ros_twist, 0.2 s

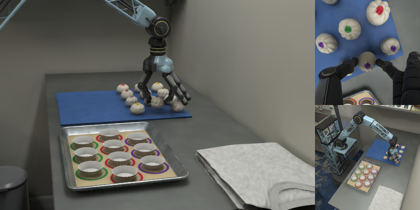R 795 81 66, 3 0 -100, 86 -51 3, 46, tips 0 -37 176, 30 114 166, 0 32 178, -30 114 166. Base. Camera 367 -1397 523, 26 92 -30, 96 -27 3

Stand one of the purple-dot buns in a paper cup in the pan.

twist: {linear: {x: -0.003, y: 0.000, z: 0.099}, angular: {x: 0.00, y: 0.00, z: 0.00}}
gripper: {position: 0.031}
thumb: {thumb_x: 0.000, thumb_y: 0.000, thumb_z: 0.000}
index: {index_x: 0.000, index_y: 0.000, index_z: 0.000}
middle: {middle_x: 0.000, middle_y: 0.000, middle_z: 0.000}
ring: {ring_x: 0.000, ring_y: 0.016, ring_z: -0.013}
cmd_vel: {linear: {x: 0.000, y: 0.000}, angular: {z: 0.00}}
